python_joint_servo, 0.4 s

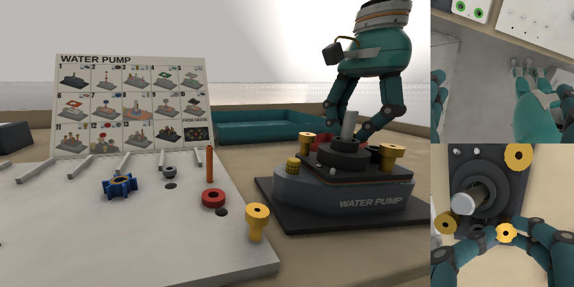R joints 52 105 -39 122 103 -83 49, 342 -396 111, -1 0 -100, 98 -21 -1, 15, tips 0 -14 144, 12 18 146, -12 17 146. L joints 138 85 -82 101 -51 115 -37, 344 275 398, 0 0 -100, 0 -100 0, 126, tips 0 75 145, 12 -74 147, -12 -74 147. Torso joints 472. Base. Head -29 18. Camera 190 -45 187, 83 -45 -31, -48 -88 0
right.servo_j([0.901, 1.828, -0.680, 2.133, 1.803, -1.453, 0.848])
right.gripper.move(0.015)
right.move_thumb(0.000, -0.014, 0.144)
right.move_index(0.012, 0.018, 0.146)
right.move_middle(-0.012, 0.017, 0.146)
left.servo_j([2.411, 1.477, -1.439, 1.756, -0.888, 1.999, -0.642])
left.gripper.move(0.126)
left.move_thumb(0.000, 0.075, 0.145)
left.move_index(0.012, -0.074, 0.147)
left.move_middle(-0.012, -0.074, 0.147)
torso.move(0.472)
base.move(0.000, 0.000, 0.000)
head.move(-0.499, 0.319)

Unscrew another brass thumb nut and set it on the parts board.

right.servo_j([0.877, 1.823, -0.652, 2.129, 1.801, -1.463, 0.079])
right.gripper.move(0.000)
right.move_thumb(0.000, -0.001, 0.138)
right.move_index(0.012, 0.005, 0.142)
right.move_middle(-0.012, 0.005, 0.142)
left.servo_j([2.411, 1.478, -1.439, 1.757, -0.888, 1.999, -0.642])
head.move(-0.496, 0.317)
